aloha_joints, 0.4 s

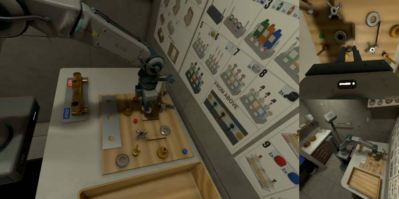R joints 9 33 14 88 -10 56 8, 635 8 966, 8 0 -100, 0 -100 0, 22. Torso joints 479. Base. Camera 447 -379 1432, 33 63 -70, 94 -28 19
[0.158, 0.574, 0.252, 1.531, -0.171, 0.974, 0.139, 0.20, 0.479, 0.000, 0.000, 0.000]

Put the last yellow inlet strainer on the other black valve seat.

[0.165, 0.311, 0.281, 1.933, -0.112, 0.834, 0.172, 0.18, 0.479, 0.000, 0.000, 0.000]
